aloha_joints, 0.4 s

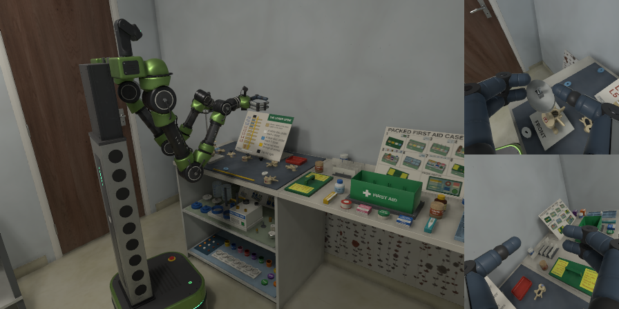R joints 0 11 139 3 -53 102, 618 -295 1245, 81 -58 -6, -58 -78 -25, 55, tips 0 -37 135, 12 35 135, -12 36 136. L joints -20 22 125 -45 -97 127, 554 258 1136, 16 86 -48, 94 -28 -20, 29, tips 0 23 130, 12 -22 130, -12 -26 130. Torso joints 583. Base. Camera -383 -1523 1507, 50 80 -32, 83 -55 -6
[-0.352, 0.381, 2.186, -0.784, -1.700, 2.209, 0.23, 0.000, 0.023, 0.130, 0.012, -0.022, 0.130, -0.012, -0.026, 0.130, -0.003, 0.193, 2.425, 0.061, -0.931, 1.777, 0.44, 0.000, -0.037, 0.135, 0.012, 0.035, 0.135, -0.012, 0.036, 0.136, 0.583, 0.000, 0.000, 0.000]

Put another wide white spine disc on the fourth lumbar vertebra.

[-0.353, 0.324, 2.168, -0.779, -1.648, 2.262, 0.20, 0.000, 0.021, 0.129, 0.012, -0.022, 0.130, -0.012, -0.022, 0.129, -0.003, 0.193, 2.425, 0.061, -0.931, 1.777, 0.44, 0.000, -0.037, 0.135, 0.012, 0.035, 0.135, -0.012, 0.035, 0.136, 0.583, 0.000, 0.000, 0.000]
